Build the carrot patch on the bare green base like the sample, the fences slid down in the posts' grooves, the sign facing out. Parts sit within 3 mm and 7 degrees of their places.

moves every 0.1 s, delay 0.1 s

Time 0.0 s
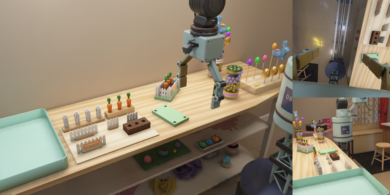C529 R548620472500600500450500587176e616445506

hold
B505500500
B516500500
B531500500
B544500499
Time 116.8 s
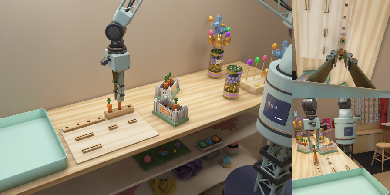C529 R466662557499600500453499588023e538486548

R525468498500517499500
R532478498500520499500
R536486498499520498500
R537493498499520498500
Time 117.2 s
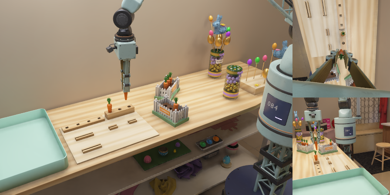C529 R476650556498600500476499597023e548473547

R538496498499520498500
R537497497500519498500
R536498498500519498500
R536497498500520498500
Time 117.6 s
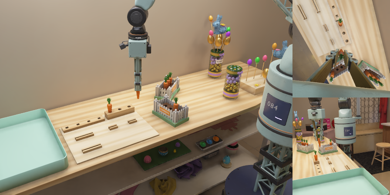C529 R490648555498600500502500600023e555464547

R535497498500520499500
R535497498499520499500
R536497498499519498500
R537498498499519498500
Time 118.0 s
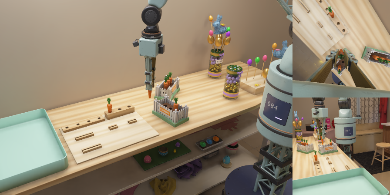C529 R507646554498600500534501594023e562458547

R537500498500520498500
R538504498500520498500
R536509498500519498500
R531519498500519499500
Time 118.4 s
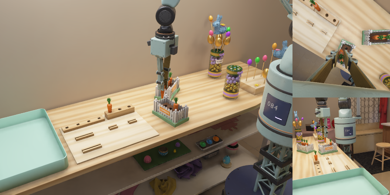C529 R523647553499600500560501580023e567453547

R524527498500518499500
R513527499500513499500
R505519500500507499500
R501509500
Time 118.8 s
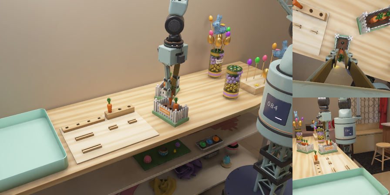C529 R531657553499600500576500565023e562458548

hold
hold
hold
R500507500
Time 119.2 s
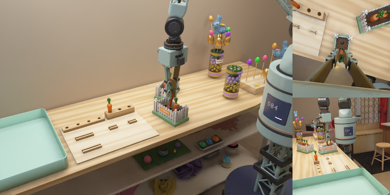C529 R531659553500600500577500564023e560460549

R500515500500501500500
R500522500
R500523500
R500519500
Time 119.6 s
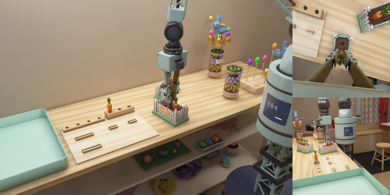C529 R532665553500600500578500563023e556464549

R499513500
R500505500
hold
hold
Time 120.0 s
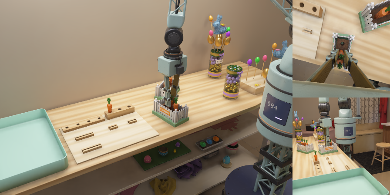C529 R531670553500600500577500563023e552469550

R500501500500500500510
hold
hold
hold
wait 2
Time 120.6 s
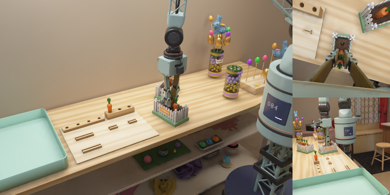C529 R532670553500600500577500563027e551469550

R500498500
R500491500
R500482500
R500467500
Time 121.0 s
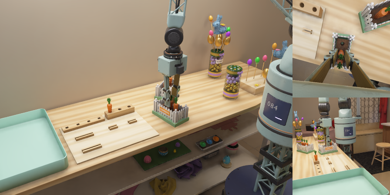C529 R531669553500600500577500563033e552468550

R499457500500499500500
R490457500500494500500
R479467499500489499507
R468482499500484499500
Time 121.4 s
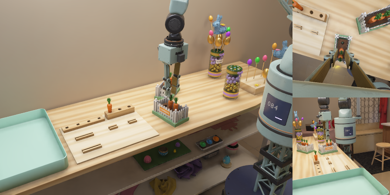C529 R530653553498600500575501566033e565455548

R462493499500482499500
R460501499500481499500
R461503498500481500500
R463503498500481501500
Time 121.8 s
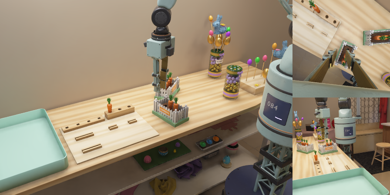C529 R515648552501600500557499582040e564456546

R464503499500481502500
R464503499500481502500
R465503499500481501500
R464503499500481501500
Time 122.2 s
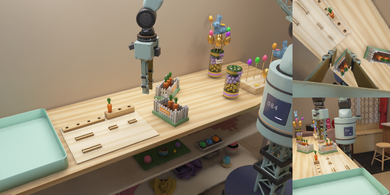C529 R500649552501600500532499595040e557462545

R465504499500481502500
R465503499500481502500
R465503499500481502500
R464503499500481502500
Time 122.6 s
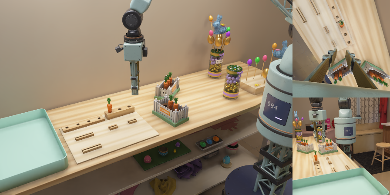C529 R485650551501600500504500600040e551469544

R464503498500481501500
R463503498500482501500
R462505498500482502500
R462506499500482502500
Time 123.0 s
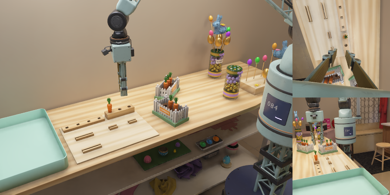C529 R470652550502600500476500597040e544477544

R463507499500483502500
R472509499500487502500
R484508499500492502500
R493505499
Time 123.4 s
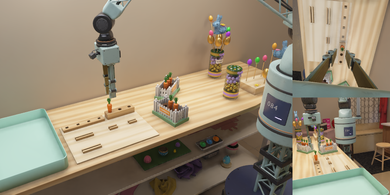C529 R455654550502600500453501588040e537486543

R498502500500499502500
hold
hold
R501509500
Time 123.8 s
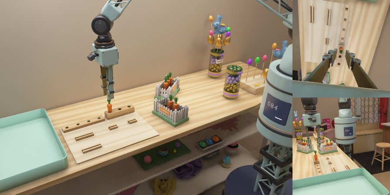C529 R453656550500600500450500587040e537488543

R500518500
R499530500
R499535500
R500531500
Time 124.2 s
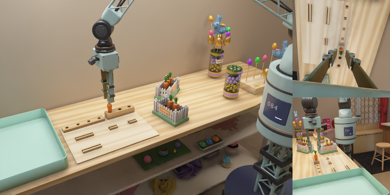C529 R453663550500600500450500587040e534492543

R500521500
R501508500
hold
hold
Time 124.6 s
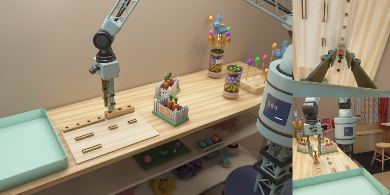C529 R453672550500600500450500587040e530498544

R499500500500500500479
hold
R500500500
hold
